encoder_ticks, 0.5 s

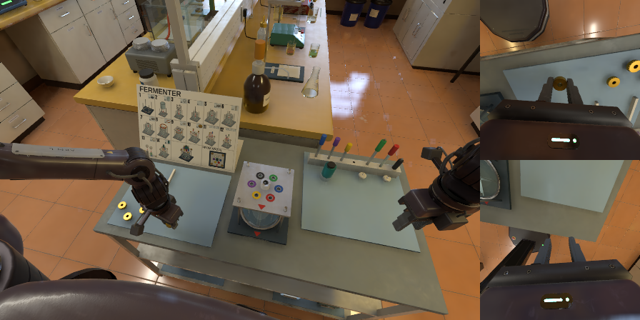R joints 120 59 -124 115 -76 10 122, 430 -278 272, 0 0 -100, 36 -93 0, 34. L joints 79 71 -118 111 -54 -17 117, 342 327 64, 0 0 -100, 16 99 0, 26. Torso joints 824. Base. Camera 128 24 749, 60 18 -78, 29 -96 0
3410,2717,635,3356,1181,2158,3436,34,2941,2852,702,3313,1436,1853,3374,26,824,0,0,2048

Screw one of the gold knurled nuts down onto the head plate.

3408,2717,634,3357,1183,2156,3436,34,3058,2712,792,3400,1234,1924,3632,0,826,0,0,2048
